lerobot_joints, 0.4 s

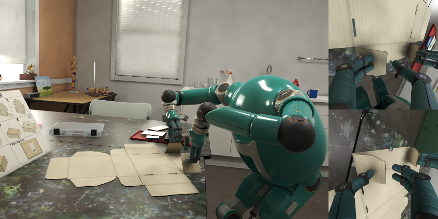R joints 74 73 -40 127 96 -65 -24, 421 -95 814, 0 58 -81, 0 81 58, 41, tips 0 -30 145, 12 28 146, -12 28 146. L joints 83 73 -52 126 -83 59 -23, 426 74 814, 0 -59 -81, -1 -81 59, 40, tips 0 29 145, 12 -29 146, -12 -29 146. Torso joints 342. Base. Camera 854 1056 1144, -30 -94 -15, -95 30 6
{"right_j1.pos": 73.7, "right_j2.pos": 72.9, "right_j3.pos": -40.0, "right_j4.pos": 126.8, "right_j5.pos": 96.2, "right_j6.pos": -65.2, "right_j7.pos": -24.3, "right_grip.pos": 32, "right_thumb_x.pos": 0.0, "right_thumb_y.pos": -30.2, "right_thumb_z.pos": 145.4, "right_index_x.pos": 11.5, "right_index_y.pos": 27.7, "right_index_z.pos": 146.2, "right_middle_x.pos": -11.5, "right_middle_y.pos": 27.7, "right_middle_z.pos": 146.2, "left_j1.pos": 83.5, "left_j2.pos": 73.4, "left_j3.pos": -51.9, "left_j4.pos": 125.6, "left_j5.pos": -82.9, "left_j6.pos": 59.0, "left_j7.pos": -23.4, "left_grip.pos": 32, "left_thumb_x.pos": 0.0, "left_thumb_y.pos": 29.0, "left_thumb_z.pos": 145.2, "left_index_x.pos": 11.5, "left_index_y.pos": -28.6, "left_index_z.pos": 146.5, "left_middle_x.pos": -11.5, "left_middle_y.pos": -28.6, "left_middle_z.pos": 146.4, "t1.pos": 341.9, "forward.pos": 0.0, "left.pos": 0.0, "turn_left.pos": 0.0}

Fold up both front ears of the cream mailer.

{"right_j1.pos": 72.1, "right_j2.pos": 69.0, "right_j3.pos": -44.1, "right_j4.pos": 125.3, "right_j5.pos": 91.5, "right_j6.pos": -60.6, "right_j7.pos": -24.4, "right_grip.pos": 31, "right_thumb_x.pos": 0.0, "right_thumb_y.pos": -29.0, "right_thumb_z.pos": 145.8, "right_index_x.pos": 11.5, "right_index_y.pos": 28.0, "right_index_z.pos": 146.3, "right_middle_x.pos": -11.5, "right_middle_y.pos": 28.0, "right_middle_z.pos": 146.3, "left_j1.pos": 80.6, "left_j2.pos": 69.0, "left_j3.pos": -54.2, "left_j4.pos": 124.2, "left_j5.pos": -88.1, "left_j6.pos": 55.1, "left_j7.pos": -22.9, "left_grip.pos": 32, "left_thumb_x.pos": 0.0, "left_thumb_y.pos": 29.2, "left_thumb_z.pos": 145.2, "left_index_x.pos": 11.5, "left_index_y.pos": -28.2, "left_index_z.pos": 146.3, "left_middle_x.pos": -11.5, "left_middle_y.pos": -27.7, "left_middle_z.pos": 147.0, "t1.pos": 341.6, "forward.pos": 0.0, "left.pos": 0.1, "turn_left.pos": 0.0}
